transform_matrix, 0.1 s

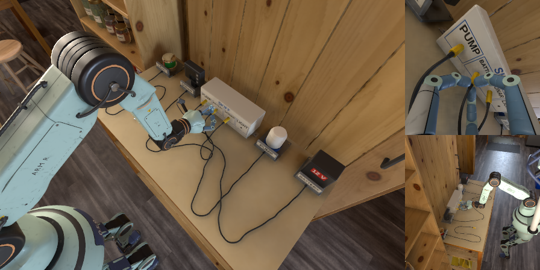R 641 27 883, 94 0 -34, 17 -87 46, 9, tips 0 -11 133, 10 6 132, -13 5 133. Base. Camera 242 -315 1553, 38 37 -85, 72 -70 1
matrix: 0.294 0.167 0.941 0.641 0.492 -0.871 0.001 0.027 0.820 0.463 -0.338 0.883; gripper: 0.009; thumb: 0.000 -0.011 0.133; index: 0.010 0.006 0.132; middle: -0.013 0.005 0.133
base: 0.000 0.000 0.000

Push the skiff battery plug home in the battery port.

matrix: 0.290 0.166 0.943 0.652 0.492 -0.871 0.002 0.028 0.821 0.463 -0.334 0.885; gripper: 0.000; thumb: 0.000 -0.005 0.129; index: 0.001 0.000 0.126; middle: -0.001 0.000 0.125
